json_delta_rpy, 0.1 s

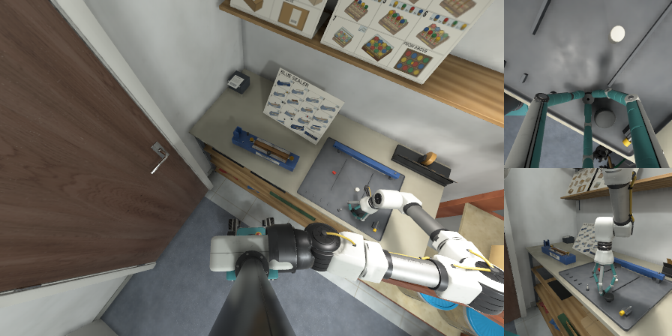R 195 -575 18, 0 -1 -100, -50 -87 0, 18, tips 0 -14 199, 13 8 199, -15 9 199. Base. Camera 40 -14 1103, 36 0 -93, -3 -100 -1

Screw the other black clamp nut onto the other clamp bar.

{"arm": {"position": {"x": 0.0, "y": -0.2, "z": 1.1}, "grip": 0.01, "thumb": {"thumb_x": 0.0, "thumb_y": 1.0, "thumb_z": -0.6}, "index": {"index_x": -1.3, "index_y": -0.5, "index_z": -0.6}, "middle": {"middle_x": 1.7, "middle_y": -0.7, "middle_z": -1.2}}}
